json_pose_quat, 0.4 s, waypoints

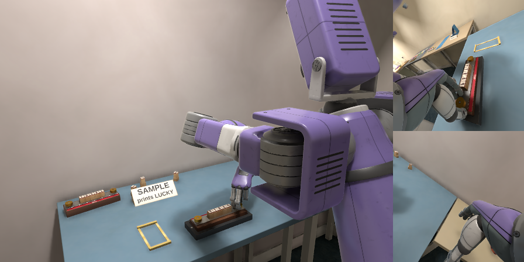R 450 -351 184, 0 0 -100, 100 0 0, 96, tips 15 -12 123, 21 106 124, 4 106 125, -13 107 122. L 405 35 53, 0 0 -100, 60 -80 0, 29, tips 15 -23 124, 24 -68 125, 6 -68 125, -10 -43 56. Base. Camera -280 579 561, 84 -47 -27, -49 -87 -1
{"right": {"position": [0.450, -0.351, 0.184], "rotation": [0.001, 0.707, 0.707, 0.001], "gripper": 0.096, "thumb": [0.015, -0.012, 0.123], "index": [0.021, 0.106, 0.124], "middle": [0.004, 0.106, 0.125], "ring": [-0.013, 0.107, 0.122]}, "left": {"position": [0.405, 0.035, 0.053], "rotation": [0.001, 0.948, 0.318, 0.000], "gripper": 0.029, "thumb": [0.015, -0.023, 0.124], "index": [0.024, -0.068, 0.125], "middle": [0.006, -0.068, 0.125], "ring": [-0.010, -0.043, 0.056]}, "base": [0.000, 0.000, 0.000]}

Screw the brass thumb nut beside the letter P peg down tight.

{"right": {"rotation": [0.000, 0.707, 0.707, 0.000]}, "left": {"position": [0.405, 0.035, 0.061], "rotation": [0.001, 0.890, 0.456, 0.000], "gripper": 0.030, "thumb": [0.015, -0.024, 0.124], "index": [0.024, -0.070, 0.125], "middle": [0.006, -0.069, 0.125], "ring": [-0.010, -0.040, 0.064]}}
